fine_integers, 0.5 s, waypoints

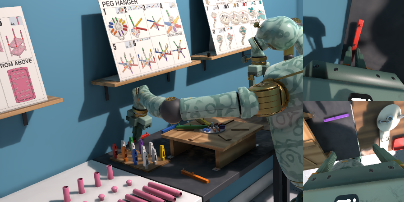R 358 -126 189, 1 -1 -100, 0 -100 1, 110. L 728 299 35, 29 0 -96, -96 -3 -29, 11. Base. Camera -496 1411 610, 69 -69 -24, -72 -69 -9
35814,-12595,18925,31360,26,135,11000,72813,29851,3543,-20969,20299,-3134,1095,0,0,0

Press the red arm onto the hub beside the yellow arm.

35758,-12546,18942,31349,27,149,11000,57079,20961,12189,-21451,20717,-3395,0,14,4,2
